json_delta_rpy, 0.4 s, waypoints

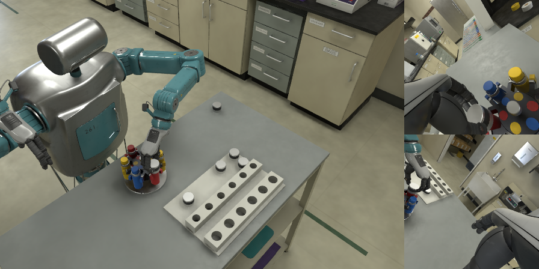R 299 -314 322, 0 0 -100, 100 -1 0, 96, tips 15 -12 123, 21 106 124, 4 106 125. L 478 -44 141, 2 0 -100, -20 98 0, 32, tips 15 -23 124, 22 -70 126, 4 -70 125. Base. Camera 1035 -568 1016, -40 59 -70, 83 56 1

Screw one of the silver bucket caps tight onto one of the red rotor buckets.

{"right": {"position": {"x": 0.3, "y": 0.1, "z": -0.1}, "thumb": {"thumb_x": 0.0, "thumb_y": 0.1, "thumb_z": 0.0}, "index": {"index_x": 0.0, "index_y": -0.1, "index_z": 0.0}}, "left": {"position": {"x": 1.0, "y": -1.2, "z": -1.6}, "rotation": {"roll": -0.4, "pitch": 0.3, "yaw": -47.9}, "grip": 0.18, "thumb": {"thumb_x": 0.9, "thumb_y": -17.3, "thumb_z": -4.1}, "index": {"index_x": -1.0, "index_y": 11.5, "index_z": -3.0}, "middle": {"middle_x": 0.6, "middle_y": 4.6, "middle_z": -1.7}}}
